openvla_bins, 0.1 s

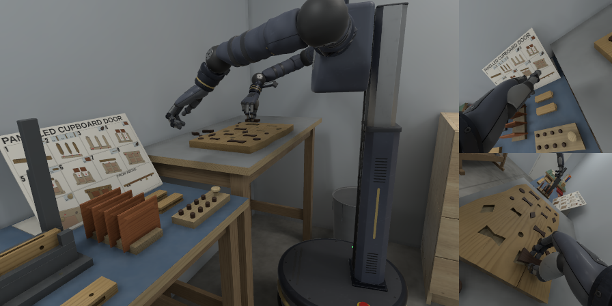R 117 -175 1471, 2 98 22, -50 20 -84, 13, tips 15 33 124, 23 62 125, 6 61 125, -10 42 56, -22 42 51. L -113 -73 877, 5 96 27, 95 3 -30, 0, tips 64 -96 80, 23 -81 105, 5 -84 111, -13 -78 106, -32 -69 91. Base. Camera 1133, -5 -96 -27

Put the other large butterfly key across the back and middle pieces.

128 130 128 128 128 128 0 128 128 128 128 128 128 128 128 128 128 128 128 128 128 128 128 128 128 128 128 128 0 128 128 128 128 128 128 128 128 128 128 128 128 128 128 128 128 128 128
